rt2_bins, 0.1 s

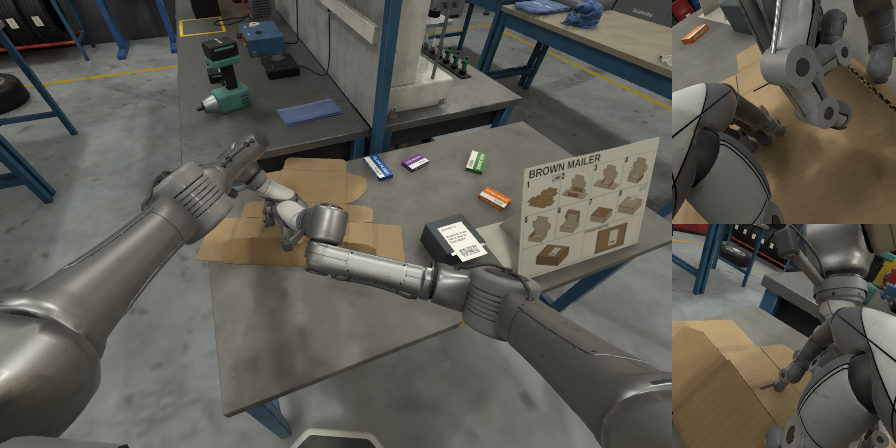R 623 191 73, 9 35 -93, 76 58 29, 26, tips 15 22 122, 16 82 124, 6 47 80, -11 44 72. L 702 187 17, -19 -6 -98, -3 100 -5, 104, tips 9 11 132, 25 -112 135, 6 -113 135, -11 -113 131. Base. Head 3 49. Camera 129 4 697, 65 4 -76, 6 -100 0

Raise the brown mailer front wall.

0 117 125 129 124 133 129 192 128 127 129 128 128 128 128 128 128 128 128 128 128 128 128 128 128 128 26 128 128 128 128 128 128 128 128 128 128 128 128 128 128 128 128 128
